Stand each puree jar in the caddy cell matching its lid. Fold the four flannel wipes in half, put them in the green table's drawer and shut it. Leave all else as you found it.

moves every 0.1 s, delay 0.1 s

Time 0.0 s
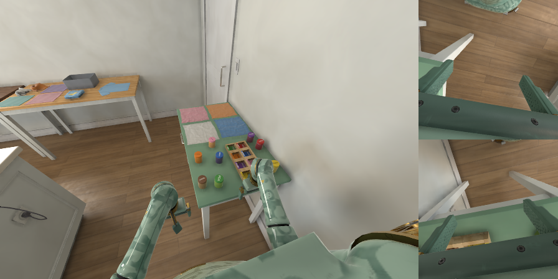C543 R553669329499600500405499470110e556618257 L465666299500600500405500470110e447616230 E483543

hold
E509499
E533498
E567497
E600495
E626493
E637492
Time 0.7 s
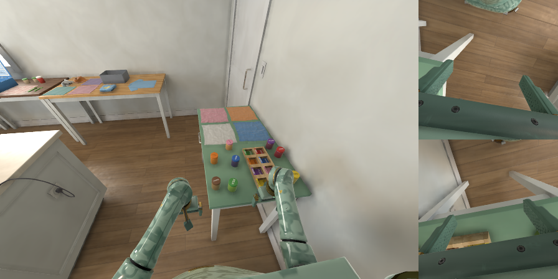C542 R573669316499600500400499490110e561618245 L481666305500600500400500491110e449616241 E495542

E632493
E612494
E579496
hold
hold
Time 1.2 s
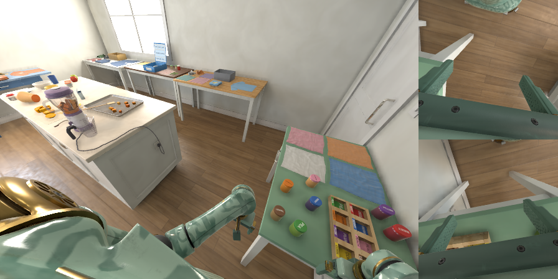C540 R612670256500600500414499551110e560619206 L532667302500600500414500551110e468617269 E531540

hold
hold
hold
hold
hold
R499490500 L497492500
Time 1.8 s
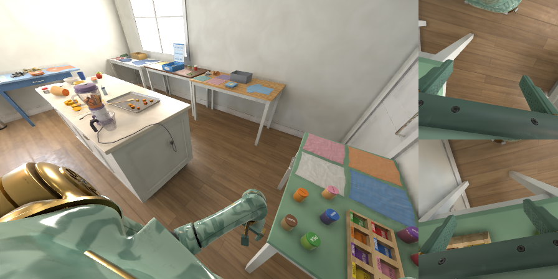C540 R614670249500600500418499557110e558619202 L537667299500600500418500557110e471617271 E535540

R498479499 L495482500e498501498
R497467499 L492471500e496501501
R496459498 L488465502e496500502
R494456499499500500500 L484463505e496500500
R492460500 L481466507e498501497
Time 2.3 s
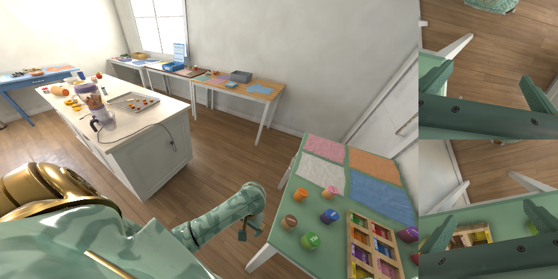C540 R613655248500600500418500557110e563619198 L533654300500600500418500557110e469617271 E535540

R492472501 L481474510501500500500e493501505
R493482501 L482482511e475497541
R493487502 L481488511e466493557
R493487503500500500500e519494490 L477489513499500501500e467489554
R491485502e528489486 L473485515e465482553
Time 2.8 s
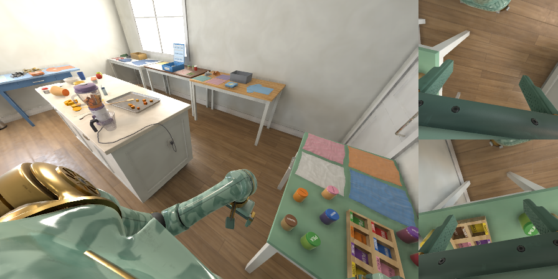C540 R609644249500600500418500557110e576616190 L524644305500600501418500557110e460616283 E535540

R488482501e534484484 L467481519e458473557
R485480502e535481487 L463479522e455466554
R484480503e532482492 L463480522e456463545
R485479503e529482496 L463480522e457461538
R486480502e526483499 L464481521e460464527
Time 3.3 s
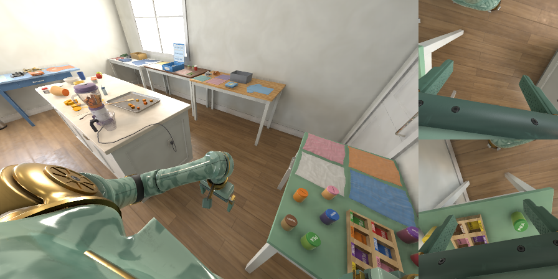C540 R602634250501600500418501557110e592608184 L506634315500600501418500557110e439603308 E535540

R489484502e520486501 L471483518e469474515
R492489502e514490502 L480488512e481485506
R496494501 L490494506
hold
hold
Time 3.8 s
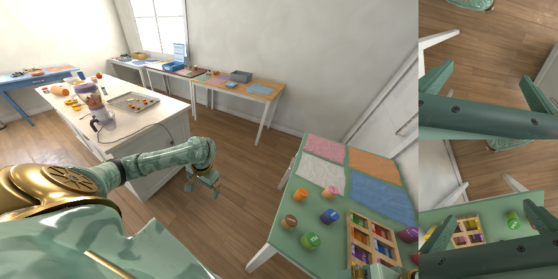C540 R598628251500600500418501557110e601602184 L495628322501600500418500557110e425592315 E535540

hold
E497502
E479513
E448532
E415553
E393567
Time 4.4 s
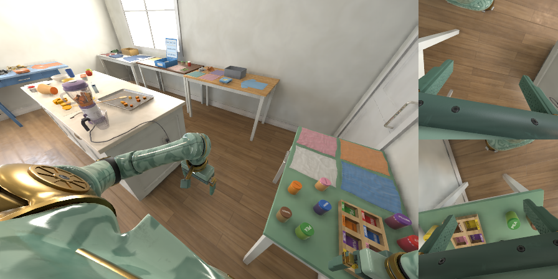C542 R596627258500600500414500551110e604601192 L488627322500600500414500551110e419590310 E531542

E390570
E406559
E439538
hold
hold
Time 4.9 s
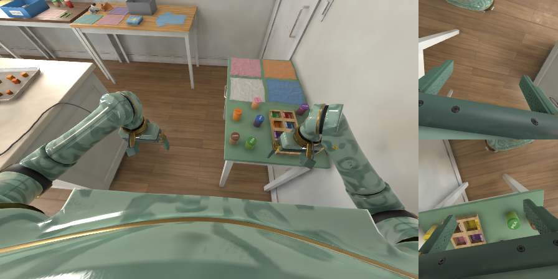C560 R569620304500600500400500503110e608594250 L444620308500600500400500504110e389584265 E502560

hold
hold
hold
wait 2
R500504500e500504500 L500504500e490488508
R500511500e500511500 L499512500499500500500e481481514
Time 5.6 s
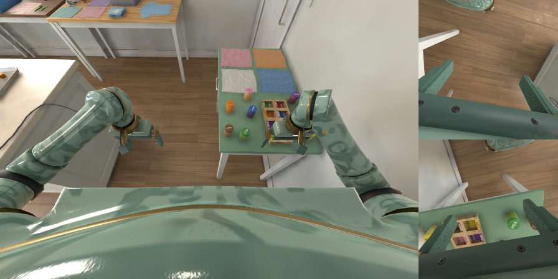C562 R566620307500600500400500499110e607594254 L442620306500600500400500500110e388583261 E500562

R499520500e500519500 L499520500e481485515
R499526500e498524498 L499526499e486495512
R500527499e498526497 L500527499e490503509
R501523499e500524499 L500523499e493508508
R500521499e502522501 L500521500500499500500e495511507
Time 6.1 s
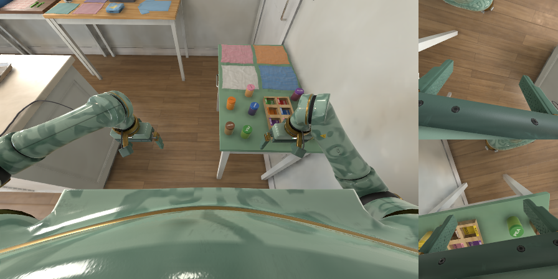C562 R566622305500600500400500499110e606594252 L441622304500600500400500500110e381569265 E500562

R500521500e502521502 L500521500e496512507
R500522500e501521502 L500521500e496512506
R500522500e501522501 L500521499e496511506
R500518500e503520503 L500518499e496510507
R500511499e506514506 L500512500e496507507
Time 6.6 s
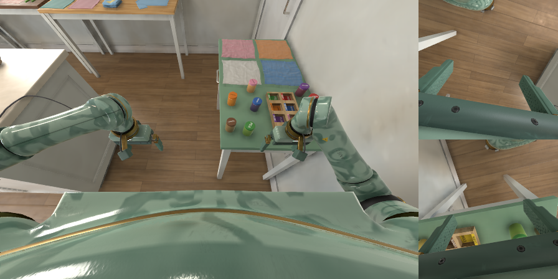C562 R566622303500600500400500499110e607595250 L441622302500600500400500499110e378565267 E500562

L500504500e497500505
hold
R500499500
hold
hold
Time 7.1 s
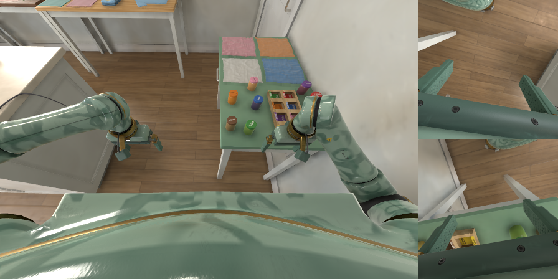C562 R566620302500600500400500499110e609594251 L441620301500600500400500499110e377561268 E500562

B501500500
B504500500
B509500500
B515500500
B520500500
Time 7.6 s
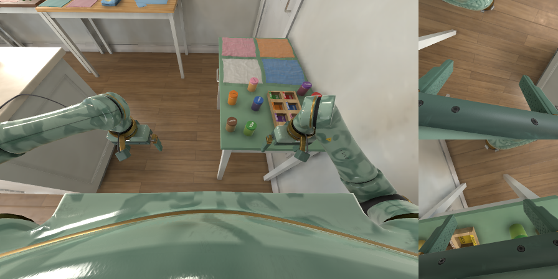C562 R566620302500600500400500499110e609594251 L441620302500600500400500499110e377561267 E500562

B524500500
B527500500
B530500500
B531500500
B532500500
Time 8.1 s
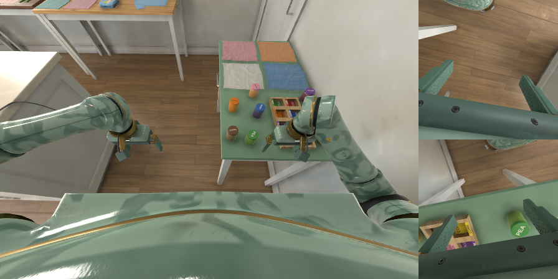C562 R566620302500600500400500499110e609594249 L441620301500600500400500499110e377561266 E500562

B531500500
B529500500
B526500500
B522500500
B518500501
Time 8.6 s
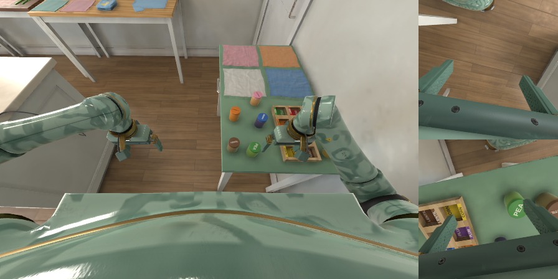C562 R566620302500600500400500499110e609594249 L441620301500600500400500499110e377561266 E500562

B512500501
B507500500
hold
hold
hold
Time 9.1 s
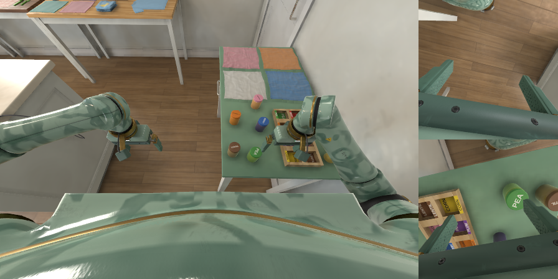C562 R566620302500600500400500499110e609594251 L441620301500600500400500499110e377561268 E500562

hold
hold
R496502501502502500495
R492504502505505499486
R487507504509509498500
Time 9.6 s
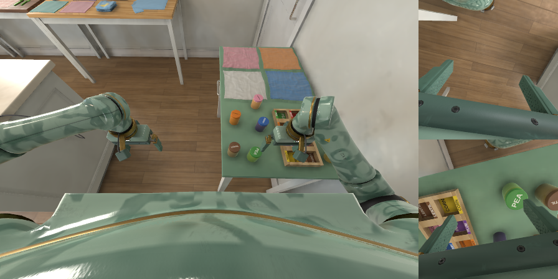C562 R565620302500600502400500501097e608594250 L441620301500600500400500499110e377561268 E500562

R483509505512511498491
R481510505513512498500
R481510505513512498491
R482511506513512498500e455523474
R484512506512512498497e445522467
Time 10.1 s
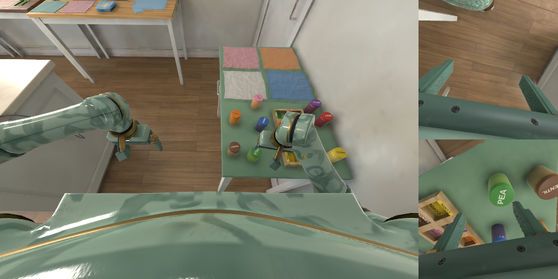C562 R557625305506597522402501522078e595604243 L441620301500600500400500499110e377561268 E500562

R487515504509510498500e443517465
R491519503506506498500e448510467
R495524503504503499500e456505471
R498526503e465502477
R499523502e475500484
